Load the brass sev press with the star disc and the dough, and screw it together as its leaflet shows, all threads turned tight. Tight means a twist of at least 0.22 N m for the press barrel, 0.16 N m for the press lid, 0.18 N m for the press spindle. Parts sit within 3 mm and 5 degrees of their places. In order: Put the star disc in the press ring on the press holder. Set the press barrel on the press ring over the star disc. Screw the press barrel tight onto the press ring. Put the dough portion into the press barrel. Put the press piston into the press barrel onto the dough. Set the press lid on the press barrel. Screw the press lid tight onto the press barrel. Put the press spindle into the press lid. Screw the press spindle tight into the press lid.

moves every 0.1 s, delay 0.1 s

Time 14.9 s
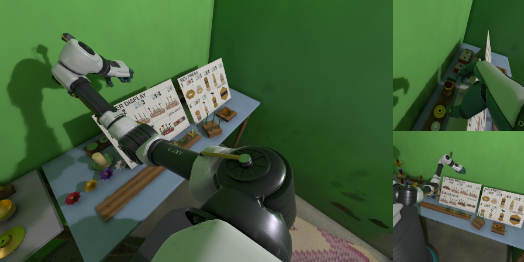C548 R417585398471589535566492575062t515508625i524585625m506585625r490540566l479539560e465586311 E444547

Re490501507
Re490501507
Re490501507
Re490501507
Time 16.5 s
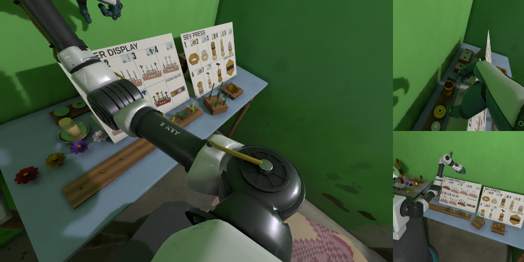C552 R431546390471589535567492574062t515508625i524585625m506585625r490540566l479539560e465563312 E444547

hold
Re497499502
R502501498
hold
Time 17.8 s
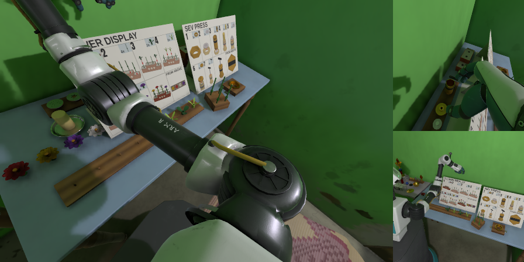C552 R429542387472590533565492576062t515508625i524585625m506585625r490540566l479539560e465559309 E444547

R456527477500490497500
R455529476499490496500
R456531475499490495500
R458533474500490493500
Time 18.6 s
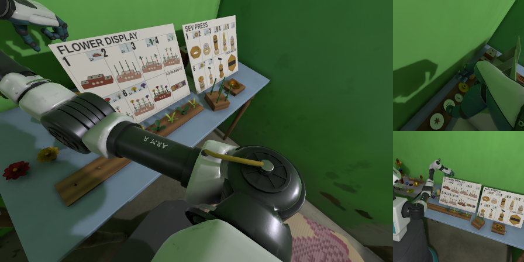C552 R395568369479595524540486591062t515508625i524585625m506585625r490540566l479539560e457563293 E444547

R493550488495486488500
R501550493494485489500
R507546497493485491500
R510541500493486493500
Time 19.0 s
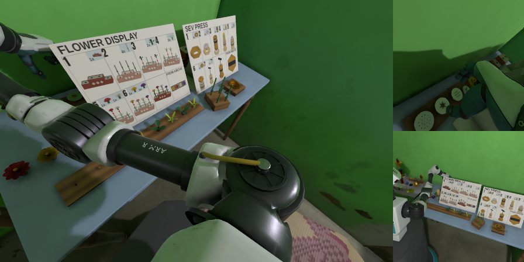C552 R390585365491598516522486597062t515508625i524585625m506585625r490540566l479539560e457568291 E444547

R510532501493488495500
R509525501494491496500
R507514500497494498500
R505507498499497499500
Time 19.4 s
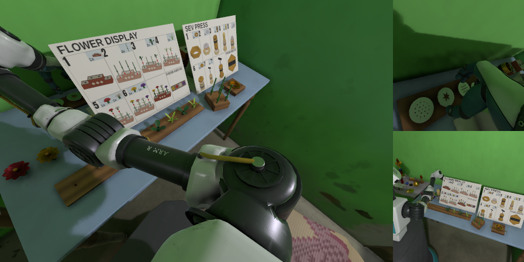C552 R393601365499600505503495600062t515508625i524585625m506585625r490540566l479539560e460576293 E444547

hold
R503499497
hold
hold
hold
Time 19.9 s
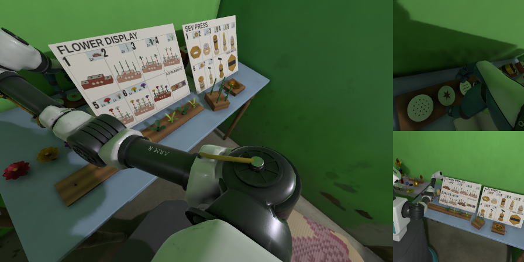C552 R394605366500600503499497600062t515508625i524585625m506585625r490540566l479539560e460577293 E444547

hold
R501498496
R501497495
hold
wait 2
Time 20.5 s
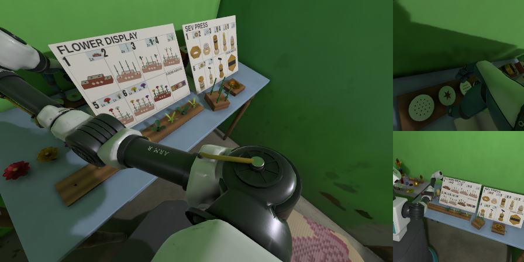C552 R393604365500600503499497600062t515508625i524585625m506585625r490540566l479539560e460576293 E444547

R504508498
R504516499
R505521498
R505518498
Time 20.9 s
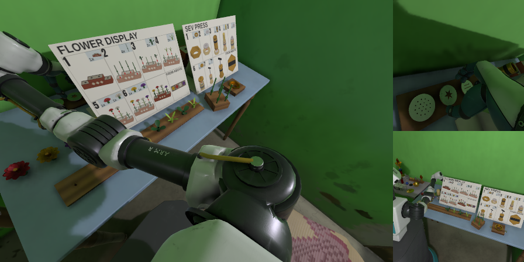C552 R393607366500600503499497600062t515508625i524585625m506585625r490540566l479539560e461578293 E444547

R504515497
R503510497
R503507496
hold
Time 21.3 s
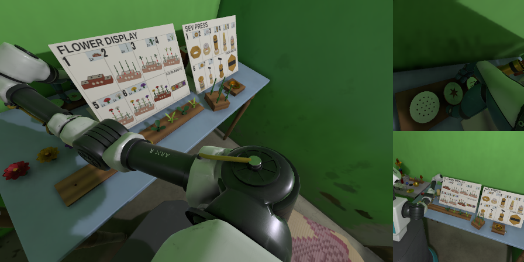C552 R394614366500600503499497600062t515508625i524585625m506585625r490540566l479539560e462581293 E444547

R504500497
hold
hold
Rt500512500i500488500m500488500
hold
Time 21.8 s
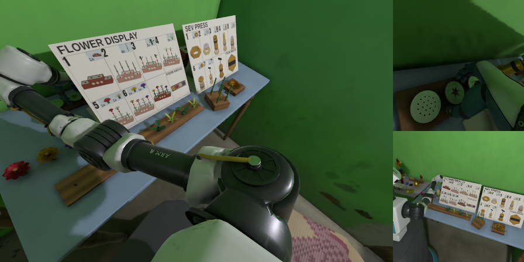C552 R394615366500600503499497600061t515509625i524585625m506585625r490540566l479539560e462581292 E444547

Rt500502500i500497500m500496500
Rt500504499i500500499m500500499r500500499l500500499
Rt500506499r500500497l501500497
Ri500498499m500498499
Ri500496500m500497500r500500497l501500497
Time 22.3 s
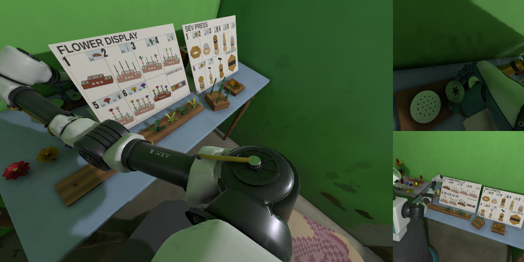C552 R394615366500600503499497600047t515516624i524578625m506578625r490540565l479539559e462581292 E444547

Rm500496500r500500497l500500498
Rr500500497l500501498
R503496496t501505500i499497500l500501498
R503483496
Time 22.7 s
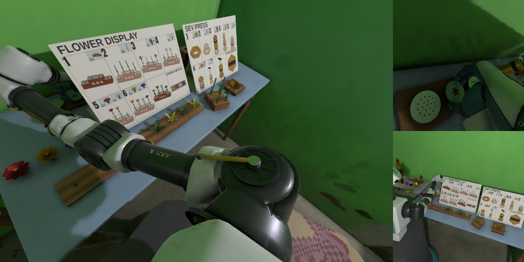C552 R394615366500600503499497600046t515516624i524577625m506577625r490540561l479540555e462581292 E444547

R502467496501500499500m500498499r500501499l500501499
R502451495503500497500
R502442493504500495500
R504437493505500495500
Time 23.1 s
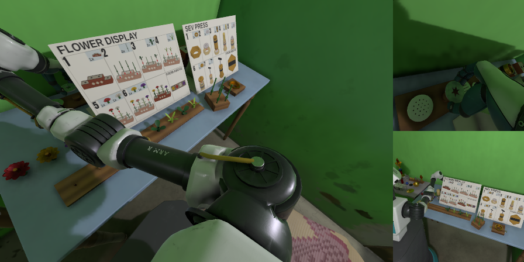C552 R393601365503600505499495600046t515516625i524577625m506577625r490541560l479541554e460576293 E444547

R508436496506501496500
R514437501506500499500
R521438506505499502500
R529444513502498507500
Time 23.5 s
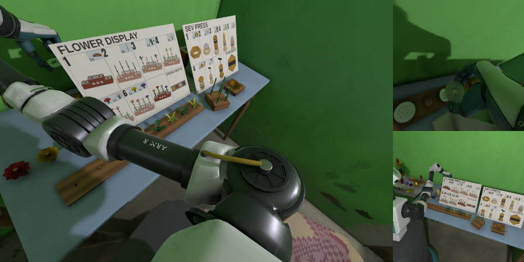C552 R397576366506599512499488599046t515516625i524577625m506577625r490541560l479541554e457565293 E444547

R535449519500498512500
R542455524499497515500
R547460526498496517500t499506499r500501499
R551466526498495517500
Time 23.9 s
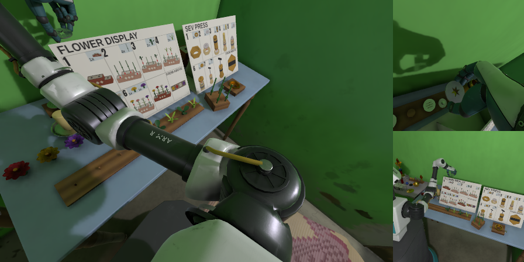C552 R410556375489599512498488599046t515516625i524577625m506577625r490541560l479541554e461565301 E444547

R553470526499495516500
R556476525500495515500
R559481523501495513500
R561487520503495510500
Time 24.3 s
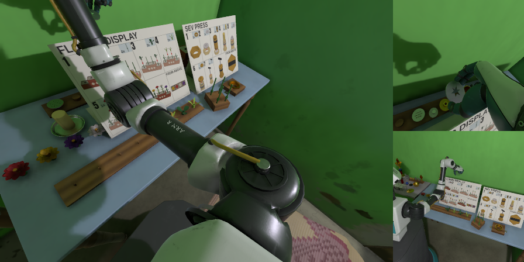C552 R431545385466594509493488599046t514516624i524577625m506577625r490542559l479541554e472568316 E444547

R562492518504496506500
R563499514505497501500
R562503511506497498500
R561508508505499494500
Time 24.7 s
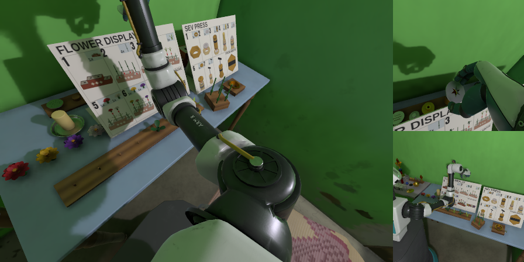C552 R455543393460591513489481598046t514516624i524577625m506577625r490542559l479541554e495575332 E444547

R559511507504500492500
R554513505502502491500
R550513504500503490500t501505500
R542512502499504490500
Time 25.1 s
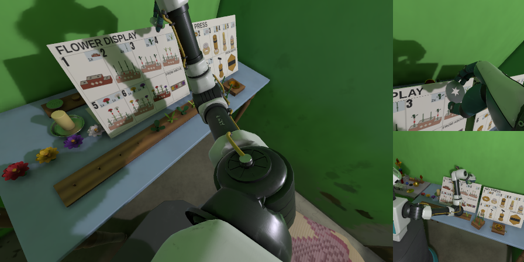C553 R477548396471594518487478597046t514516624i524577625m506577625r490542559l479541554e526578339 E444547

R534510502499504491500
R521507500
R511503499
R505501498500500500500
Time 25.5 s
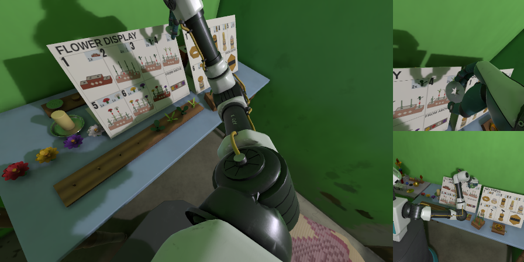C553 R488552397481597517489480597046t515516625i524577625m506577625r490542559l479541554e543575340 E444547

hold
hold
hold
B500500495
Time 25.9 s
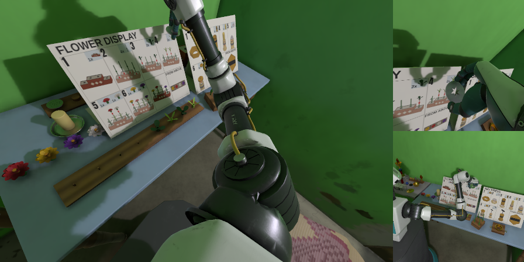C553 R488552397482597517489481597046t515516625i524577625m506577625r490542559l479541554e544575340 E444547

B500500482
B500500465
B500500450
R505500497 B500500441
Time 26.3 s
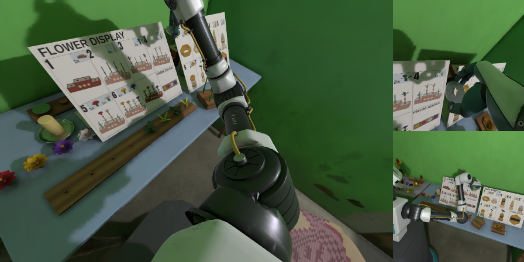C552 R488552397482597517489481597046t515516625i524577625m506577625r490542559l479541554e542575341 E444547

B500500440
B500500447
B500500460
B500500476
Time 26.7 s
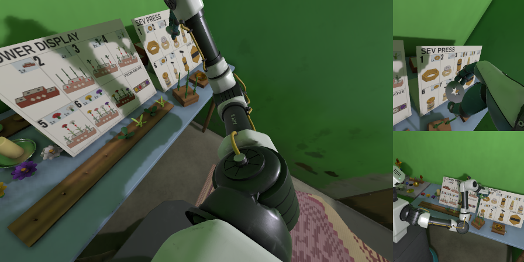C553 R488551397481597517489481597046t515516625i524577625m506577625r490542559l479541554e541575340 E444547

hold
hold
hold
hold
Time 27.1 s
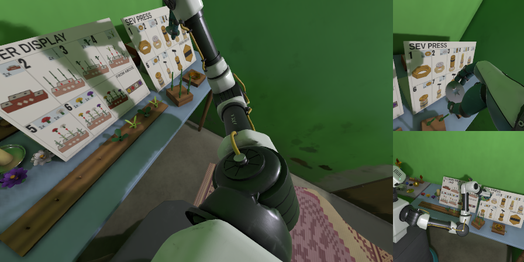C553 R488552397481597517489481597046t515516625i524577625m506577625r490542559l479541554e543575340 E444547

R505500498
hold
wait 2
R510511507498501498500
R517523518496502495500
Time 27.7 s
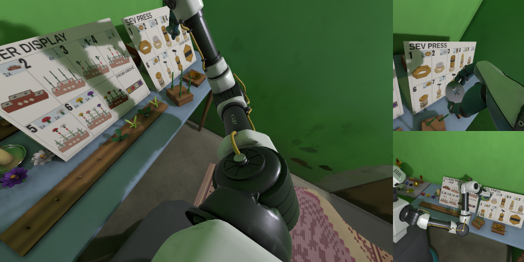C552 R488552397482597517489481597046t515516625i524577625m506577625r490542559l479541554e543575340 E444547

R524535528495502493500
R527540532495502493500
R530545533495502493500
R531546532495502494500
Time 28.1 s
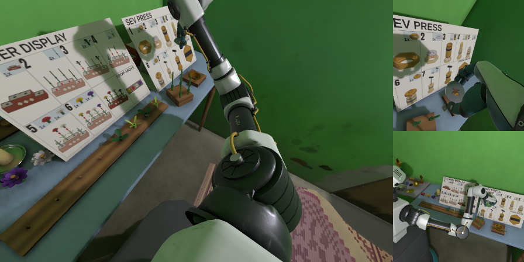C553 R496566410492599509490490599046t515516625i524577625m506577625r490542559l479541554e549575339 E444547

R532547532496501495500
R533547530497500496500
R532547527
R530544524500499499500
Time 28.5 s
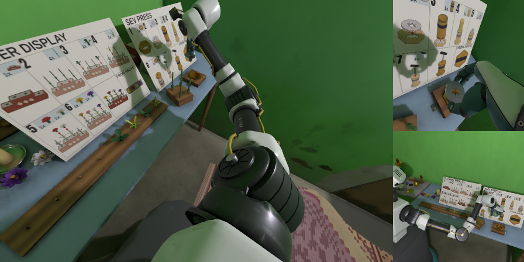C553 R508585423499600503490497599046t515516625i524577625m506577625r490542559l479541554e554575337 E444547

R526540519
R521536514501498500500
R514530507
R510524501
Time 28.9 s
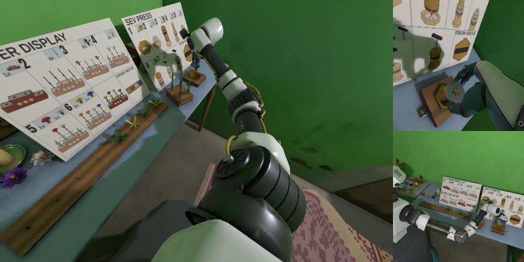C553 R516599432499600502489498599046t515516625i524577625m506577625r490542559l479541554e557577336 E444547

R506515497
R505507496
hold
R505500496
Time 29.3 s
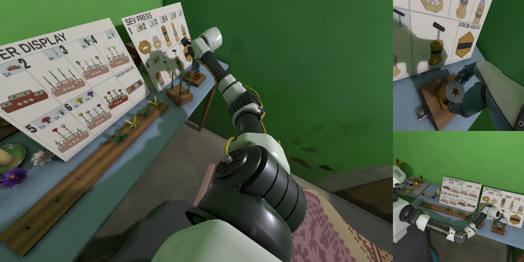C553 R517606433500600502488498599046t515516625i524577625m506577625r490542559l479541554e558579335 E444547

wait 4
R504498495
hold
hold
hold
R506503494
R507507493t501506499m500498500
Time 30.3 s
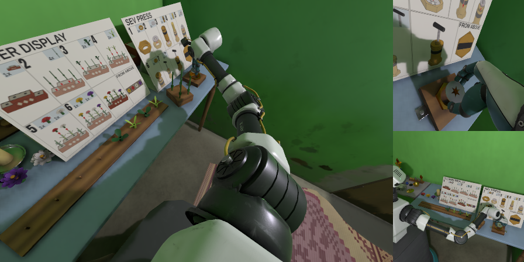C553 R517606433499600503488497599046t515516625i524577625m506577625r490542559l479541554e558579335 E444547

R507509494
R506508495
R505505495
R505502495
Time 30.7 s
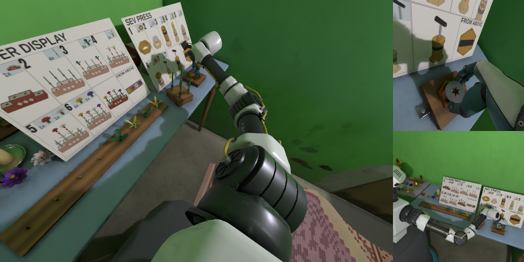C553 R517610433499600503488497599046t515517624i524578625m506577625r490542559l479541554e560579334 E444547

hold
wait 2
Rt500503500i500498500m500499500
Rt500500501i500499500m500499500
Rt500498500i500502500m500502500
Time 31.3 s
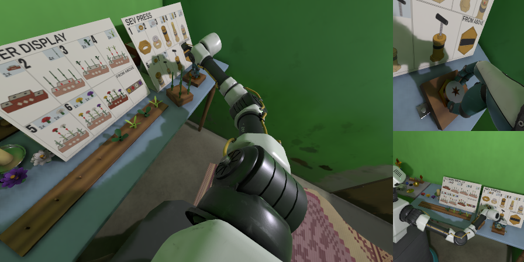C553 R518611433499600503488497599047t515516624i524578626m506577625r490542559l479541554e560579334 E444547

Rt500496500i500505500m500505500
Rt500496499i500505500m500505500
Ri500503500r500500502l500500501
Rr500500503
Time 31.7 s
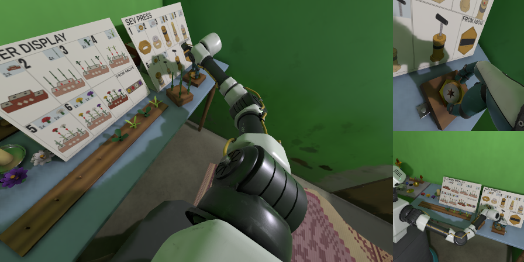C553 R518611433499600503488497599055t515512624i524582626m506582625r490542559l479541554e560579334 E444547

Rr500500503l500500502
Rr499500503
Rl500500502
Rr500500502
Rr500500502l500500502
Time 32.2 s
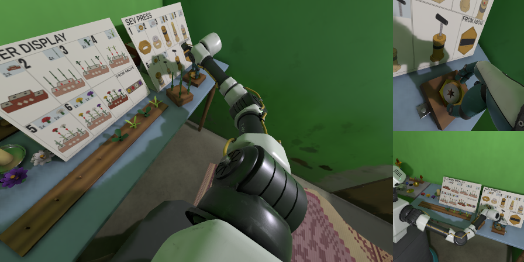C553 R518611433499600503488497599057t515511624i524583626m506582625r490542564l478541557e560579334 E444547

hold
Rr500499501
Rr500499501l500499501
R505497495t500505500i500495500m500495500l501498502
R505484495501501500500
R504468495502502500500t500505500i500495500m500495500
R503452496506503499500t500504500i500495500m500495500
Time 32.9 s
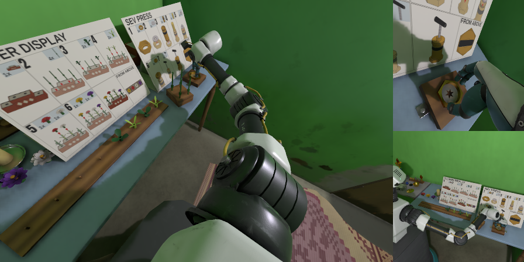C553 R518609433500600503488497599050t515514624i524579626m506579625r490541566l479539560e560578334 E444547

R502443495510505499500t500504500
R502438495514508500500t500499500i500499500m500499500
R502436494517510500500t500504500i500497500m500498500r500500499l500500499
R504437491517510501500t500502500i500499500m500499500r500499500l501500500
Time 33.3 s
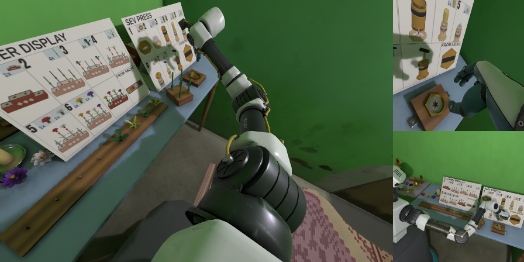C553 R516584433502598517496483598042t515518624i524575626m506574625r490541566l479539560e560573336 E444547

R505438489515509503500t500504500i500497500m500498500l500500499
R509440486512508505500t500501500i500501500m501500500r500500501l500500501
R510443483509507506500i500501500m500501500
R512448482507506507500t500499500i500501500m500501500
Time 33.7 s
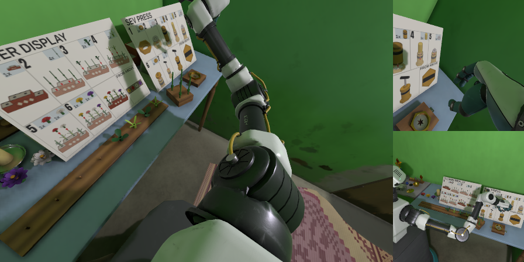C553 R516558431501593536509464593037t515521624i524573626m506573625r490540566l479539560e558570338 E444547

R511455482505504507500
R512462484504503506500
R511471485503503505500l500500499
R508484489502502503500
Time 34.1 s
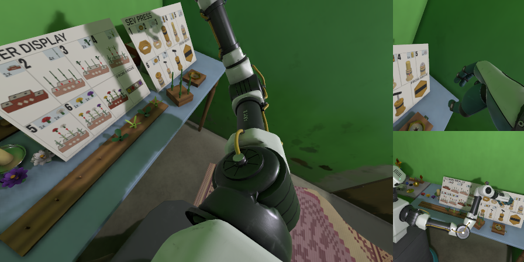C553 R519540426495591542518459590039t515520624i524574626m506574625r490540566l478539560e554566340 E444547

hold
hold
hold
hold
hold
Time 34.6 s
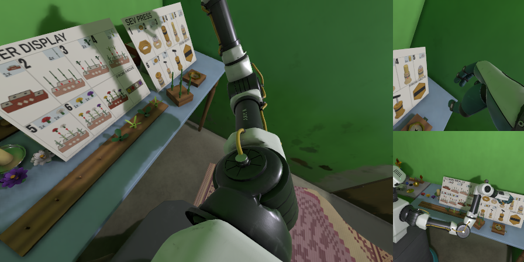C553 R519537425494590543520459589039t515520624i524574626m506574625r490540566l478539559e553565340 E444547

R505501496501500501500
R505502496
hold
hold
R504502496
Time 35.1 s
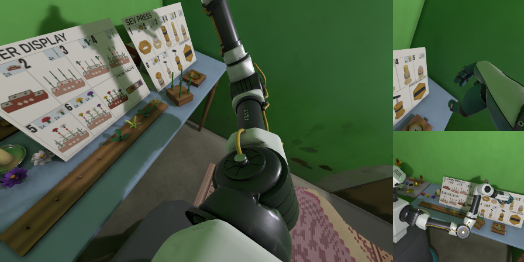C553 R519537425494590543520458589039t515520624i524574626m506574625r490540566l478539559e554565340 E444547

hold
hold
B500501502
B500504510
B500508521
